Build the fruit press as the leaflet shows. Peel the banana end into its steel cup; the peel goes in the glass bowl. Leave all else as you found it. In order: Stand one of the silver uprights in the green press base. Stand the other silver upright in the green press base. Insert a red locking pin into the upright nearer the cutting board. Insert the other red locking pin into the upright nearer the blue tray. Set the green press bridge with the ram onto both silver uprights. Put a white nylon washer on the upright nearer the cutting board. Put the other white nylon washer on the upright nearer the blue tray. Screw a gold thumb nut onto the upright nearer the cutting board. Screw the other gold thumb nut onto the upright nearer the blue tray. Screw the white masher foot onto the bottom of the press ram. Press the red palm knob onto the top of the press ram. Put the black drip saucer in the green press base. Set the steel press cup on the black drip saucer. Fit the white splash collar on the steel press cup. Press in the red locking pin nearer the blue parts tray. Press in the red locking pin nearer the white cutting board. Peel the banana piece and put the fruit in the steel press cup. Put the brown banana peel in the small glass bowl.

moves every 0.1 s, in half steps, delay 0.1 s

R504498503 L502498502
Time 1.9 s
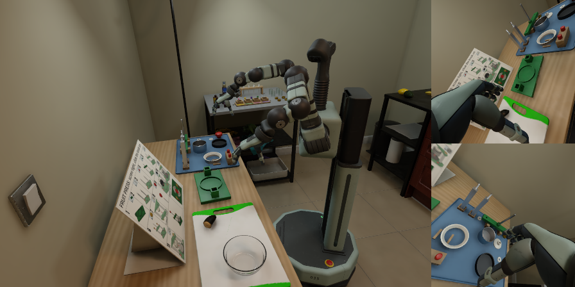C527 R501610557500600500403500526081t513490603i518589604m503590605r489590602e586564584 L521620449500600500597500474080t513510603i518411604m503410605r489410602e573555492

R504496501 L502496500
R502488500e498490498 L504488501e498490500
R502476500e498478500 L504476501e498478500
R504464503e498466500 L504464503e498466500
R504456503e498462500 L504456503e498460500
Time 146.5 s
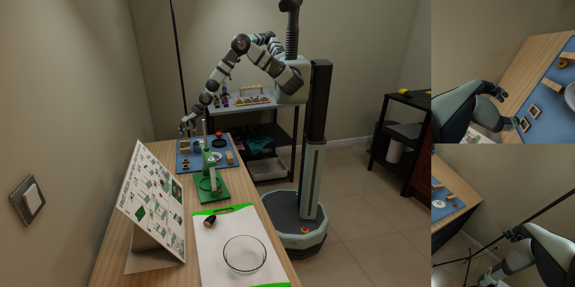C527 R505591677492599491400492500081t513490603i518589604m503590605r489590602e591537719 L455630544496599489600505507040t512488605i520434606m505434605r492466555e527527552

hold
L490516525502498498500
L476536551504498499500
L467550570506496499500
L464554577507496497500
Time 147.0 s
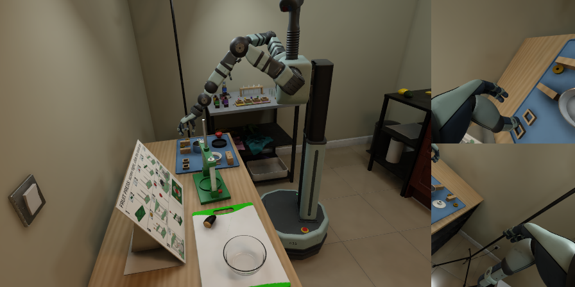C527 R505591677492599491400492500081t513490603i518589604m503590605r489590602e591537719 L451635553496600491600504508041t512488605i520434606m505434605r492466555e523533557

L465556582509496497500
L466554580508496499500
L466552580506496499500
L466554580507496497500
L467550572507496497500
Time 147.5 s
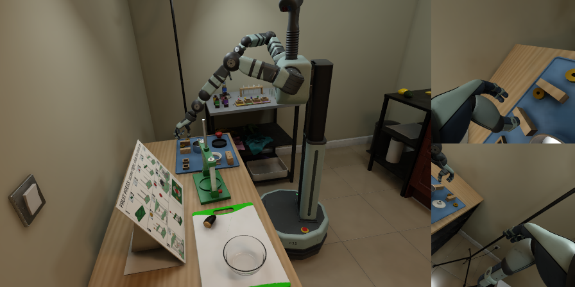C527 R505591677492599491400491500081t513490603i518589604m503590605r489590602e591537719 L441650574499600497599501512040t512488605i520434606m505434605r492466555e516552567

L473542561506496499500
L484524536
hold
hold
hold
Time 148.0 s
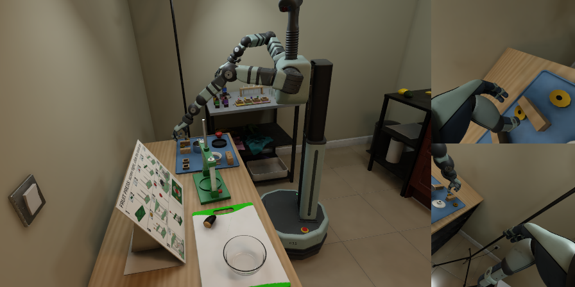C527 R505591677492599491400491500081t513490603i518589604m503590605r489590602e591537719 L437656583500600500599500514040t512488605i520434606m505434605r492466555e515561571

hold
hold
hold
hold
hold
hold
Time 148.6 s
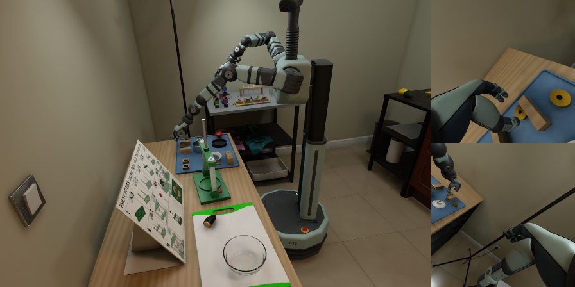C527 R505591677492599491400491500081t513490603i518589604m503590605r489590602e591537719 L437656583500600500599500514040t512488605i520434606m505434605r492466555e515561571

hold
L501498494
hold
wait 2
L505520497502500500500
L505538495
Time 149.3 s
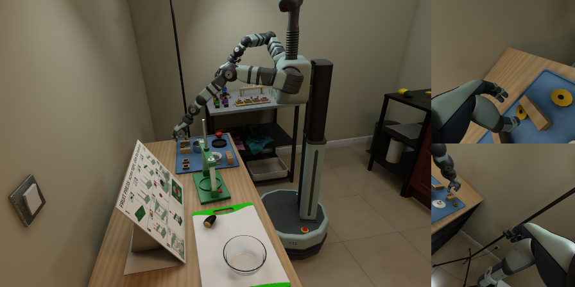C527 R505591677492599491400491500081t513490603i518589604m503590605r489590602e591537719 L437656582500600500599500514041t512488605i520434606m505434605r492466555e514562571

L505546495
L501538496
L503532496
L504524499
L502512498
